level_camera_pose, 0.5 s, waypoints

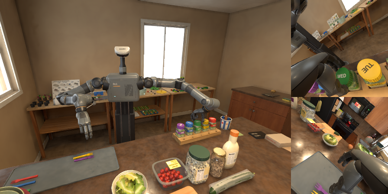R -354 497 762, 1 100 -1, 47 -1 -88, 70, tips 17 3 124, 27 90 125, 6 90 125, -13 40 67. L 447 562 1058, -1 100 0, 65 1 -76, 55, tips 17 -10 124, 27 -81 125, 6 -81 125, -14 -43 56. Base. Camera 701, 0 32 95, 100 -1 0
R411624441501600499547499412070t500500500i500500500m500500500r500500500 L612640515499600500565501424055t500500500i500500500m500500500r500500500 B500500500

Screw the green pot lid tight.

R411624441501600500546499411070 L611640515499600500600501506071t500506500i501490500m500491500r500503509
